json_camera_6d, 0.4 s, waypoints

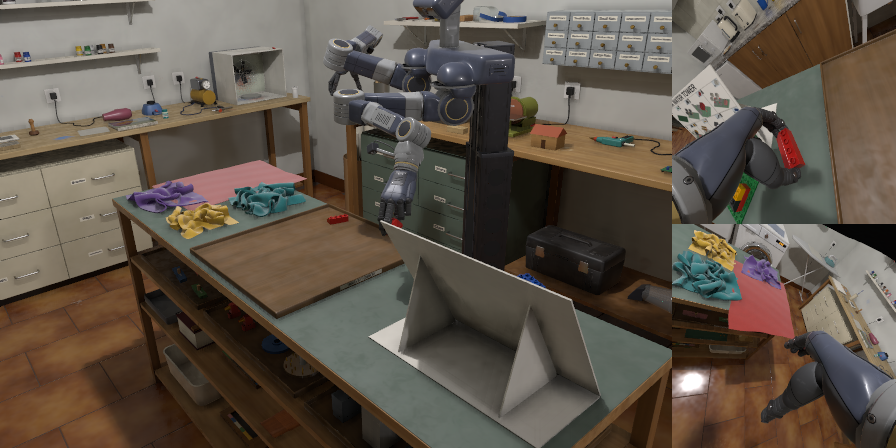R 43 -540 2273, 5 92 39, -99 9 -9, 96, tips 15 -12 123, 21 106 124, 4 106 125, -13 107 122, -28 104 102. L 142 3 1395, 5 92 39, 44 -37 82, 58, tips 15 -11 124, 24 -83 125, 6 -83 125, -10 -43 56, -22 -42 51. Base. Camera 707, -5 -92 -39
{"right": {"position": [0.043, -0.540, 2.273], "rotation": [0.113, 0.383, -0.917, -0.992, 0.088, -0.085], "gripper": 0.096, "thumb": [0.015, -0.012, 0.123], "index": [0.021, 0.106, 0.124], "middle": [0.004, 0.106, 0.125], "ring": [-0.013, 0.107, 0.122], "little": [-0.028, 0.104, 0.102]}, "left": {"position": [0.142, 0.003, 1.395], "rotation": [-0.898, -0.133, 0.419, 0.437, -0.374, 0.818], "gripper": 0.058, "thumb": [0.015, -0.011, 0.124], "index": [0.024, -0.083, 0.125], "middle": [0.006, -0.083, 0.125], "ring": [-0.010, -0.043, 0.056], "little": [-0.022, -0.042, 0.051]}, "base": [0.000, 0.000, 0.000]}

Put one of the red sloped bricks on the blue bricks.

{"right": {"position": [0.045, -0.541, 2.272], "rotation": [0.113, 0.388, -0.915, -0.992, 0.089, -0.085], "gripper": 0.096, "thumb": [0.015, -0.012, 0.123], "index": [0.021, 0.106, 0.124], "middle": [0.004, 0.106, 0.125], "ring": [-0.013, 0.107, 0.122], "little": [-0.028, 0.104, 0.102]}, "left": {"position": [0.143, 0.003, 1.395], "rotation": [-0.902, -0.132, 0.411, 0.429, -0.373, 0.822], "gripper": 0.044, "thumb": [0.017, -0.040, 0.119], "index": [0.023, -0.068, 0.123], "middle": [0.006, -0.069, 0.122], "ring": [-0.010, -0.043, 0.056], "little": [-0.021, -0.040, 0.053]}, "base": [0.013, -0.011, 0.123]}
